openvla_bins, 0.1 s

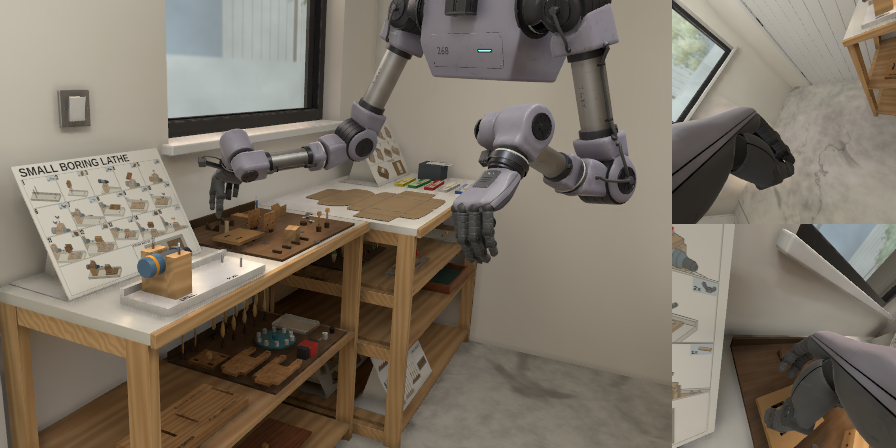R -322 -40 1652, -16 95 28, -30 -32 90, 53, tips 15 13 124, 24 80 125, 5 80 125, -11 40 66, -27 38 59. L 226 48 978, 7 99 13, 85 -13 50, 0, tips 15 -41 124, 21 -51 125, 5 -50 125, -11 -51 122, -29 -52 109. Base. Camera 493, 4 -97 -25

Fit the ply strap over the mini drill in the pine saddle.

132 127 147 126 139 133 140 128 128 128 128 128 128 128 128 128 128 128 128 128 128 128 128 128 128 128 128 128 0 128 128 128 128 128 128 128 128 128 128 128 128 128 128 128 128 128 128
